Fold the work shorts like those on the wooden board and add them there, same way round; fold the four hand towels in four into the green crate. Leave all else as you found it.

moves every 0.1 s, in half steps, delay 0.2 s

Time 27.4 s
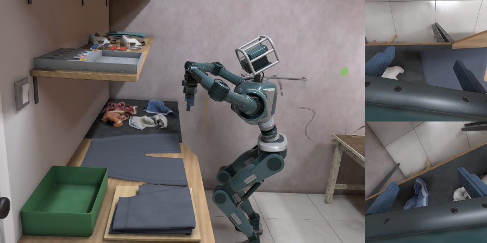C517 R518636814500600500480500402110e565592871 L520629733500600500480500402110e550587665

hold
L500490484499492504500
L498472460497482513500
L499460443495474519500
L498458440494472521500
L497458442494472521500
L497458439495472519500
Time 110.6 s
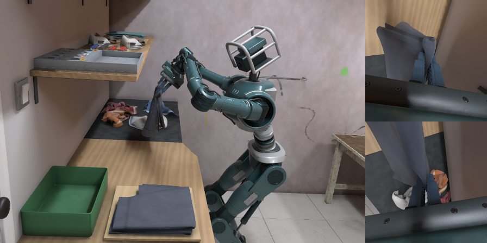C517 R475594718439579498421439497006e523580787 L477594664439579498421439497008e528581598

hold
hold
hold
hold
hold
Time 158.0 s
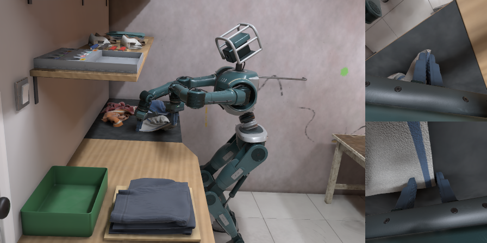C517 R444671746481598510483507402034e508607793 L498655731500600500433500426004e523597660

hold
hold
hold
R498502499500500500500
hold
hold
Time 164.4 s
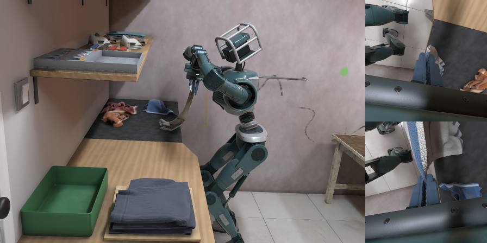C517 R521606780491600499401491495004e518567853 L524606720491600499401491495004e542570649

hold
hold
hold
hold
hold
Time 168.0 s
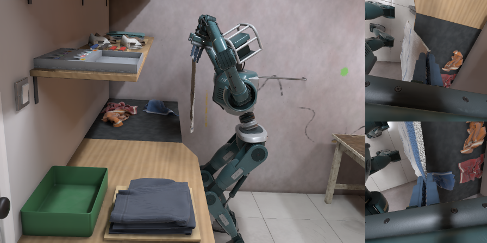C517 R519561780474597499403474496004e540540848 L522561720475597498403475496004e555547659

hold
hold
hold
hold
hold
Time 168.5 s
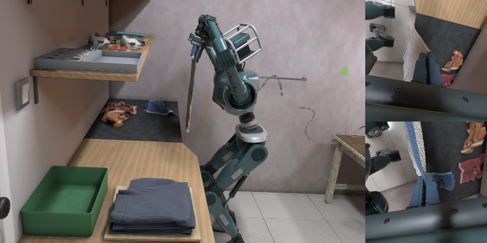C517 R519561780474597499403474496004e540540848 L522561720475597498403475496004e555547659

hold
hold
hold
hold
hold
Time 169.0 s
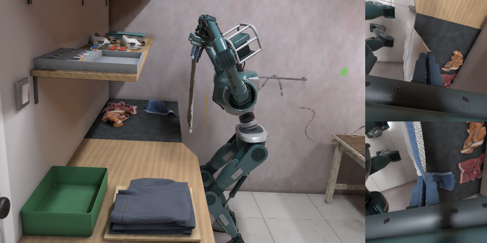C517 R519561780474597499403474496004e540540848 L522561720475597498403475496004e555547659

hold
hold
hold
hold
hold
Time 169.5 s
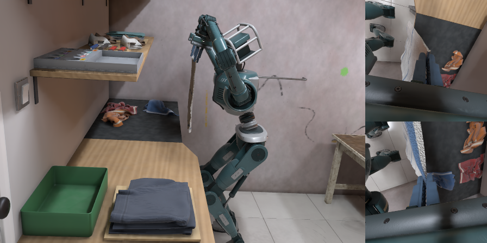C517 R519561780474597499403474496004e540540848 L522561720475597498403475496004e555547659

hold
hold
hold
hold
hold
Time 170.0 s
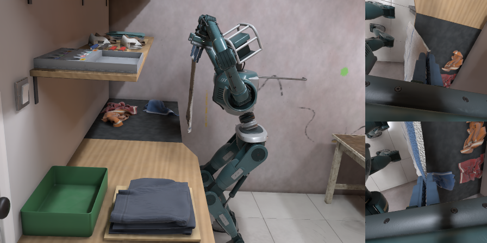C517 R519561780474597499403474496004e540540848 L522561720475597498403475496004e555547659

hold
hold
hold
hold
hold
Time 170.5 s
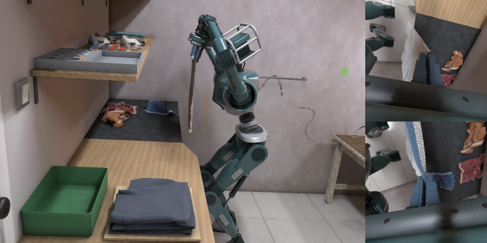C517 R519561780474597499403474496004e540540848 L522561720475597498403475496004e555547659

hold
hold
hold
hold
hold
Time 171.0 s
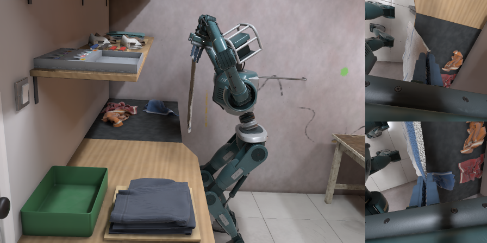C517 R519561780474597499403474496004e540540848 L522561720475597498403475496004e555547659

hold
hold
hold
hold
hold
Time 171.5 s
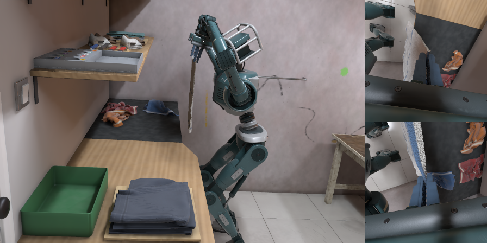C517 R519561780474597499403474496004e540540848 L522561720475597498403475496004e555547659

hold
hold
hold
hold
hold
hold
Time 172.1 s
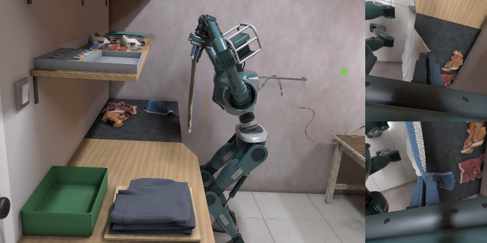C517 R519561780474597499403474496004e540540848 L522561720475597498403475496004e555547659

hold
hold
R484512500500500503500 L486512499500500503500
R470524499499500504500 L471524498501500506500
R464530497499500504500 L464528497e498508493
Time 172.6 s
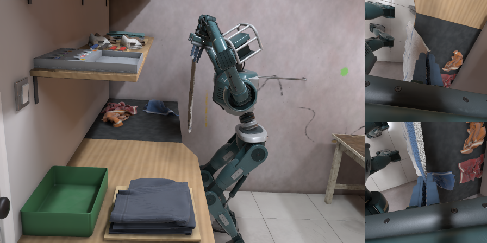C517 R519561780474597499403474496004e540540848 L522561720475597498403475496004e555547659

R464528497 L466528498499500504500e505502494
R467526497499500504500 L468528498e502504494
R467528500499500504500 L466528498499500504500
R466528498499500504500 L464528497501500506500
R466528498499500504500 L464528497
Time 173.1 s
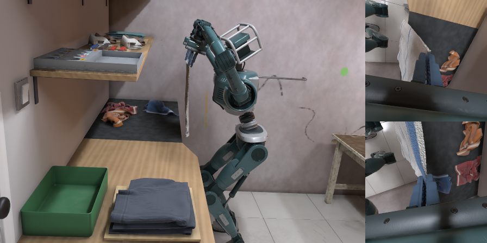C517 R511568779471596499404471496004e536543849 L514568719471596498404471495004e554548657

R464528497501500506500 L464528497499500504500
R458528498501500506500 L460528499499500504500
R457528497499500504500 L458528498501500506500
R457528497498500506500 L457528497501500506500e490510497
R458528498499500507500 L457528497499500507500
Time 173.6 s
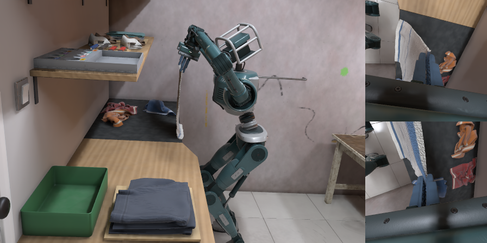C517 R500576779468595499405468496004e531547850 L504576719468595498405468495004e550552656

R460528499 L458528498
R458528498499500504500e490512497 L458530498499500504500
R456528498499500507500e490510497 L457530497499500507500
R454534497499498507500e486516499 L454534497499500507500
R452542496499498507500 L451540497499500507500
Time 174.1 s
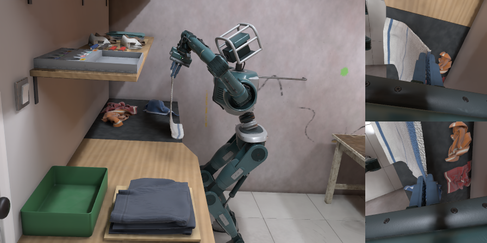C517 R489584779464593498407464496004e527551850 L492584718464593498407464495004e546556656

R450546496499500507500 L448546498499500507500
R448546498 L450546496499500507500
R448544498499500504500 L450544496499500507500
R450544496499500507500 L448544498499500507500
R451544497498500509500 L448546498501500506500
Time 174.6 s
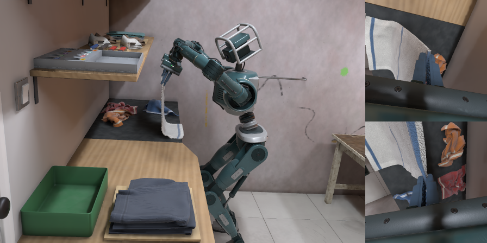C517 R475595778459591498409459496004e522557849 L478595717459591498409459496004e540561656

R451546497499500507500 L450544496501500506500
R450544496501500506500 L450544496499500507500
R450542496499500504500 L450542496
R448540498499500504500 L450542496499500504500
R448542498499500504500e485518486 L448542498501500506500
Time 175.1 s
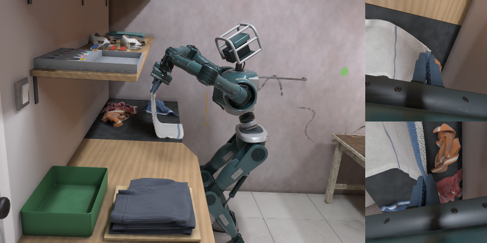C517 R461608777455589498411455496004e517564847 L464607717455589498411455495004e534567658

R450544496499500504500 L448542498501500506500
R450542496501500506500 L450542496499500504500
R448542498501500506500 L451542497499502504500
R451540497499500504500 L451540497501500506500e482514516
R456526498499500504500 L454528497501500506500e482510519
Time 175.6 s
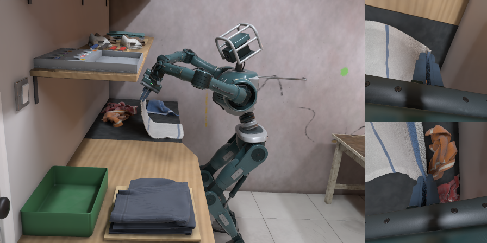C517 R447619776452588498413452496004e512570842 L450619716452588497413452496004e527574662

R460512499499500504500 L460512499499500504500
R463506499499500504500 L464506497499500504500
R462506496499500504500 L462506496499500504500
R462508496499500504500 L461506498499500504500
R464508497499500504500 L466506498499500504500
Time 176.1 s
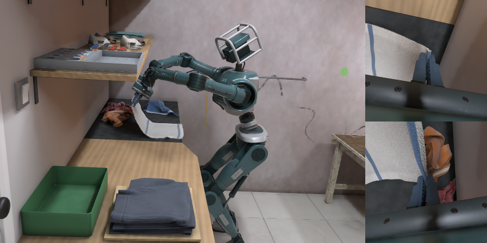C517 R435626776449586497414449496004e508576837 L438625716449586498414449496004e523577667

R478502498 L478502498
R493500499
L500500500
hold
hold
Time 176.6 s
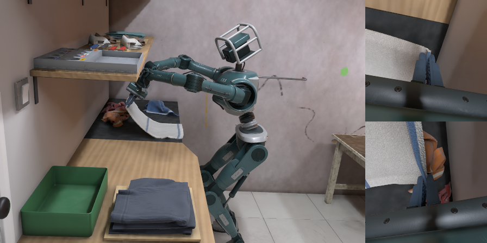C517 R428627775447585497415447496004e507578833 L431627715447585497415447496004e520579670

hold
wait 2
R486500499500500503500 L486500499500500503500
R471500498501500506500 L471500498501500506500
R466504498501500506500 L464502497501500506500
R464502500501500506500 L466502498499500504500
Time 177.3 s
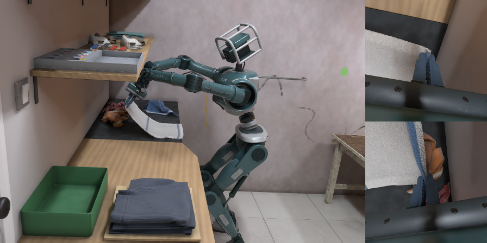C517 R426627775446584497416446496004e506579833 L429627715446584497416446496004e519580671

R466502498499500507500 L466502498498500506500
R468502498 L467502500499500507500
R481500498 L480500500
R493500499 L494500498
hold
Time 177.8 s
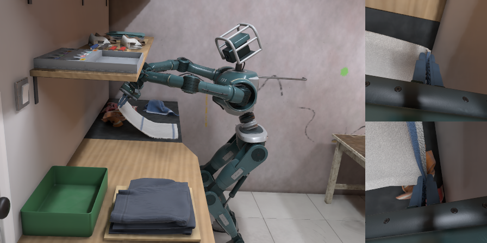C517 R417628775443582497418443496004e505582827 L420628715443582497418443496004e516583676

hold
hold
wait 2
R528498504 L528498504e513482480
R555498508 L555498508
R568496510 L567496509
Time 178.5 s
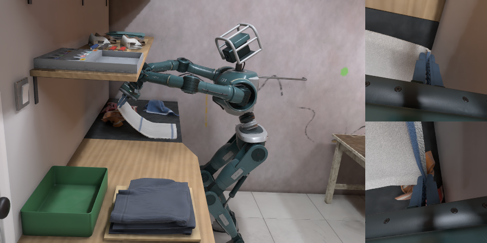C517 R417628775443582497418443496004e505582826 L421628715443582497418443496004e516583677

R567498509 L565500511
R565500508500500500500 L564500509
R565498508 L567498509
R565496508e518478535 L567496509
R564500509e518480532 L562500508
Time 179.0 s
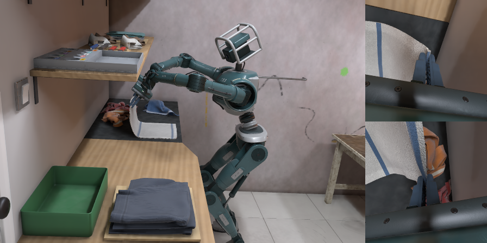C517 R435628777442582497419442496004e508577839 L438627717442582497419442496004e523578666

R558512507500500500500e513490525 L556514506500500500500
R550524504500500503500 L549524505500500503500
R544530502499500504500 L546530503499500504500e515502481
R544530502499500504500 L544532502499500504500e514502483
R546532503499500504500 L544530502501500506500
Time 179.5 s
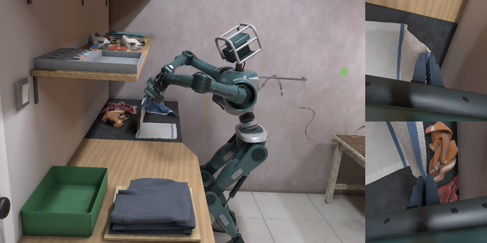C517 R451630779441581497419441496004e512573848 L454630718441581497419441496004e528577659

R544532502499500504500 L543532503
R540532501501500506500 L540532504499500504500
R536532503501500506500 L536534503499500504500
R533534503499500504500 L534534502501500506500
R534534502499500504500 L534534502499500507500
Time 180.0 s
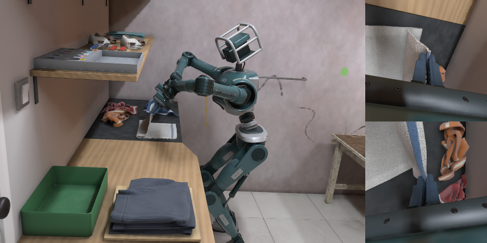C517 R463639779437578497422437496004e513575851 L466639719437578497422437496004e531580654

R534534502501500506500 L534534502499500507500
R534534502499500507500e494510495 L534534502501500506500
R534534502499500507500 L534534502499500504500
R534532502501500506500 L533532503498500506500
R532530502501500506500 L530530503499500507500e495514503
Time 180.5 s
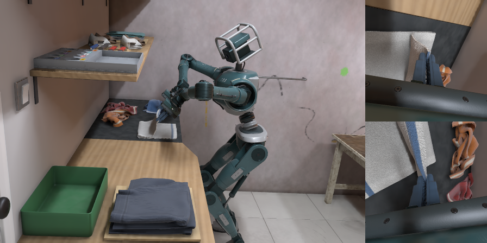C517 R472649780433574496426433497004e512579851 L475648719433575497426433496004e532585652

R526528503499500507500 L529528502501500506500
R524526501499500507500 L526526500499500507500
R527526501501500506500 L524526501499500507500
R527528501501500506500 L526528503499500507500
R524526501498500506500 L524526501
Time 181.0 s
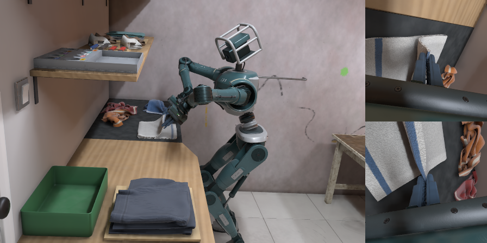C517 R480657780429570497430429497004e510585849 L483656720429570496430429496004e531590652

R520522500498500506500 L520522500499500504500
R517516501501500506500 L517516501501500506500
R514514501501500506500 L516514502501500506500
R514514501499500504500e494510488 L514514501498500506500
R514514501499500504500 L514514501498500506500
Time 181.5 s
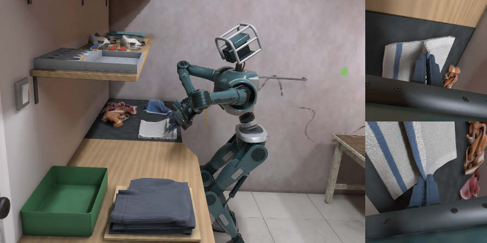C517 R486663780426567496433425497004e507591846 L489662720426567497433426496004e529596653

R513512500499500504500 L513512500501500506500
R507508501 L508508499
L503502500
hold
hold
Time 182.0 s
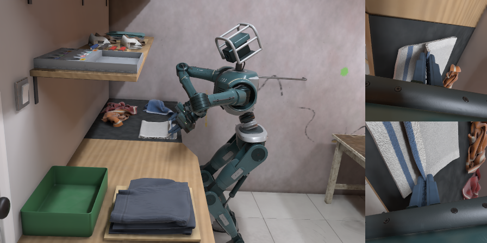C517 R489666780424564496436424497004e506594844 L492665720423564496436423496004e528600653

hold
R502498501502500501522 L500500500500500500522
R503498500
L500498500
R500500500
hold
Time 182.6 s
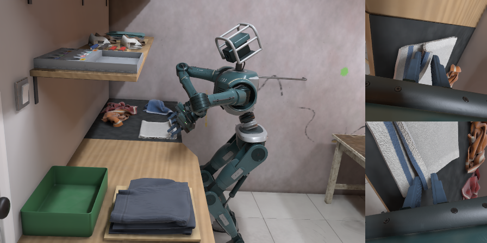C517 R489665780423564496436423497024e506594843 L492665720424564496436423496024e528600654

R502500501498500499500 L503500500498500499500
R510498500500500490500 L510498500499500492500
R519496502501500483503 L519496502501500483503
R523494500500500480500 L523496500502500478500
R524494501502500478503 L524496501502500478505
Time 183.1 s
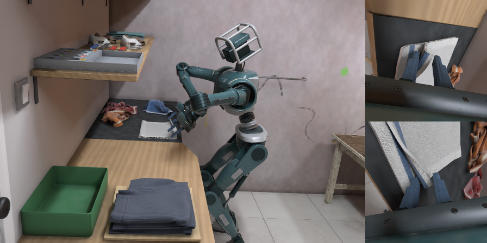C517 R490665780427568496432426497026e506593844 L493665720426568496432426497026e528599654

R524496501502500478500 L524496501502500478500
R523496503502500478507 L523494503502500478511e505474497
R520488503502500471500 L522486502501500473500
R522478502503500467506 L522480502502500466507
R522474502503500464500 L521476499501500463500
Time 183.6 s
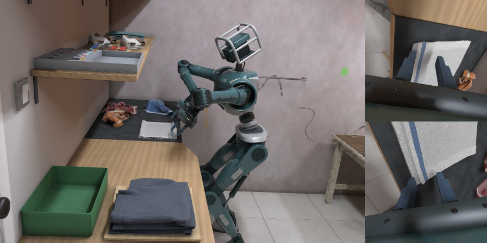C517 R497664781442582497418442496038e508589848 L500663721442582497419442496037e530594652

R520476500502500466500 L520476500502500466500
R513486500502500478500e507482511 L513484503502500478500
R506496499e501490498
Re500496500
hold
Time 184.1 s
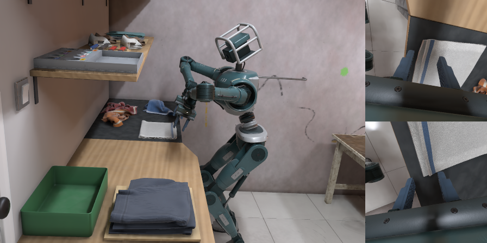C517 R502658781466594498406466495044e511583853 L505658721466594498406466496044e533586650

R497500500500498500504 L502500501503498500504
R481494495502486497500 L501496508506486502500
R462488490506474492505 L501494518510474503503
R453486489509468492500 L500494523513468503500
R451484487508466493504 L500494523513468503504e482496519
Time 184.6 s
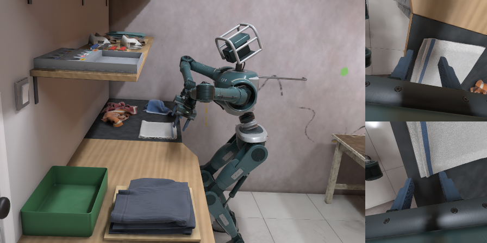C517 R499657780468595497406468488051e512582853 L505657722465594499407465488051e533586650

R453484486508466493500 L501492521512468504500
R453484489509466492503 L501492521512468504504
R453486489509466492500 L501492521513468503500
R453486489508466493504 L498492522513470503503
R453486489508466493500 L498492522512470504500
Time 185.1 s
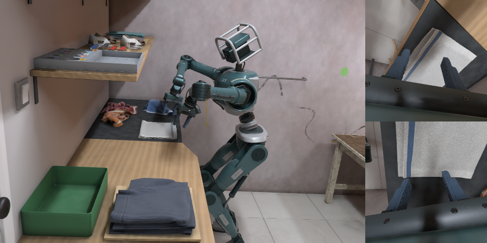C517 R486653777477597497413478457058e511581851 L505655728462593499417466456059e528586655

R453486489511466493504 L501494521512468504504
R453486489511466493500 L501494521513468503500
R454488487508466493500 L500494523513468503500
R460500476505466494500 L497502523513470503500
R467512467504466495503 L493512522515470504503e483512525
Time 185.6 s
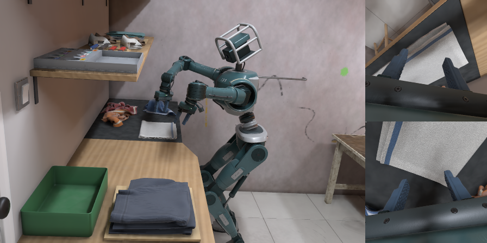C517 R473649774485599498430488430066e508582844 L505653734460592498435470430066e524587661

R470518461504466495500 L490516523515470504500e483510525
R470518461502466497500 L492514524515470504500e483516525
R471520462502466497500 L492514524515470504500
R471520462504466495504 L489514524515470504504
R470520464502466494500 L489516524515470504500
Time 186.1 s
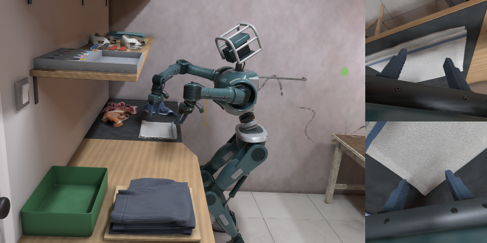C517 R464652765491600498455494411069e504586832 L503656741457590498460479411069e519591668

R468518463501466496500 L490516523515468504500
R470518461502466497500 L492516524515468504500
R471520462504466495503 L492516524515470504503
R471520462504466495500 L490514523515470504500
R472518465502468497500 L491514521515472504500e492514524
